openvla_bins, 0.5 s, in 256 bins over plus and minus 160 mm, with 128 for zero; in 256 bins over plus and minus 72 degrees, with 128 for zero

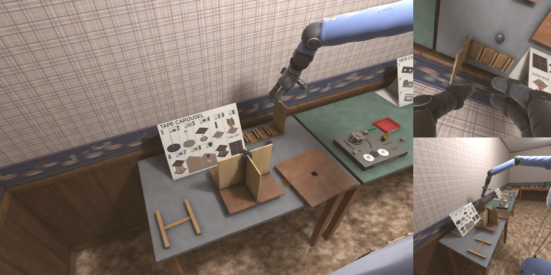R 354 -204 1191, -9 44 89, -78 53 -34, 29, tips 0 -26 176, 15 25 178, -15 25 178. Base. Camera 1017, -8 -72 -68

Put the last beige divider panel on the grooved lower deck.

158 110 189 126 144 152 49 128 128 128 128 128 128 128 128 128 128 128 128
